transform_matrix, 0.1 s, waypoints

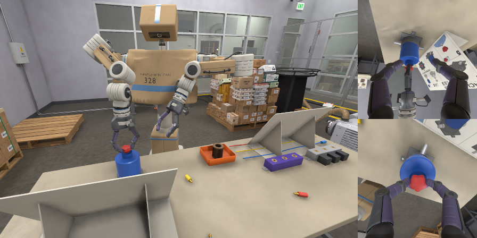R 461 -97 175, 0 0 -100, 65 -76 1, 29, tips 0 -22 145, 0 24 146. L 386 49 221, 39 -43 -82, 74 68 0, 63, tips 0 40 146, 0 -40 147. Base. Camera 1030 152 540, -93 -5 -37, -5 100 0
right matrix: 0.762 0.648 0.003 0.461 0.648 -0.762 -0.004 -0.097 0.000 0.006 -1.000 0.175; gripper: 0.029; thumb: 0.000 -0.022 0.145; index: 0.000 0.024 0.146
left matrix: -0.553 0.738 0.387 0.386 0.602 0.675 -0.426 0.049 -0.575 -0.002 -0.818 0.221; gripper: 0.063; thumb: 0.000 0.040 0.146; index: 0.000 -0.040 0.147
base: 0.000 0.000 0.000

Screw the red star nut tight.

right matrix: 0.980 0.198 -0.003 0.459 0.198 -0.980 -0.003 -0.098 -0.003 0.003 -1.000 0.176; gripper: 0.015; thumb: 0.000 0.014 0.125; index: 0.000 -0.028 0.110
left matrix: -0.553 0.738 0.388 0.386 0.602 0.675 -0.425 0.048 -0.575 -0.002 -0.818 0.221
base: 0.000 -0.001 -0.001
